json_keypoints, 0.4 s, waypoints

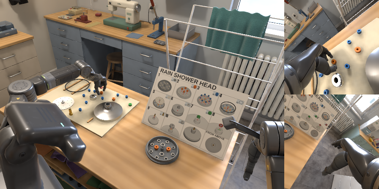R 557 -275 255, 0 0 -100, 97 24 0, 96, tips 15 -12 123, 21 106 124, 4 106 125, -13 107 122, -28 104 102. L 598 573 31, 0 0 -100, -97 -26 0, 18, tips 15 -24 124, 15 -70 126, 7 -43 74, -10 -40 66, -21 -39 60. Base. Camera 61 -323 748, 57 58 -58, 73 -68 3
{"right": {"points": [557.0, -275.0, 375.2, 500.4, -288.8, 255.3, 613.1, -261.4, 255.1], "thumb": [14.9, -12.0, 123.1], "index": [21.1, 105.6, 124.2], "middle": [4.0, 106.3, 125.3], "ring": [-12.5, 106.7, 121.6], "little": [-28.1, 104.4, 102.2]}, "left": {"points": [598.2, 573.5, 151.5, 579.7, 568.3, 31.5, 616.4, 578.1, 31.4], "thumb": [14.8, -24.0, 124.2], "index": [14.8, -70.5, 125.6], "middle": [6.7, -43.4, 73.7], "ring": [-9.8, -40.1, 66.3], "little": [-21.2, -39.1, 59.7]}, "base": [0.0, 0.0, 0.000]}

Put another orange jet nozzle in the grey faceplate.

{"right": {"points": [557.0, -274.9, 375.2, 500.4, -288.7, 255.3, 613.2, -261.3, 255.1]}, "left": {"points": [598.7, 573.6, 145.7, 581.0, 568.6, 25.7, 616.3, 578.0, 25.6], "thumb": [14.8, -26.1, 124.2], "index": [14.8, -67.8, 125.6], "middle": [6.6, -43.5, 73.9], "ring": [-9.8, -40.2, 66.3], "little": [-20.9, -39.0, 59.7]}, "base": [-0.1, -0.1, 0.000]}
